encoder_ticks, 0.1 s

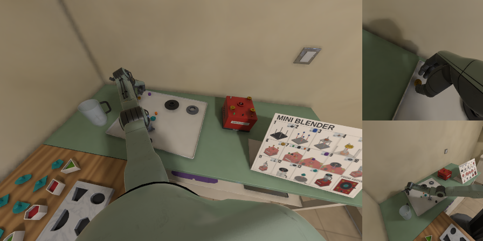R joints 4 69 32 -23 -70 49, 927 -110 48, 8 7 -99, 66 -75 0, 30, tips 20 32 149, 30 81 150, 8 81 150, -13 48 79. Torso joints 498. Base. Head -29 49. Camera 98 -37 625, 57 -31 -76, -48 -88 0
2089,2829,2408,1789,1246,2605,30,20,32,149,30,81,150,8,81,150,-13,48,79,498,0,0,2048,1723,2609

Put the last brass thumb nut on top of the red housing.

2089,2824,2392,1786,1267,2614,30,20,31,149,30,81,150,8,81,150,-13,49,79,498,0,0,2048,1723,2609
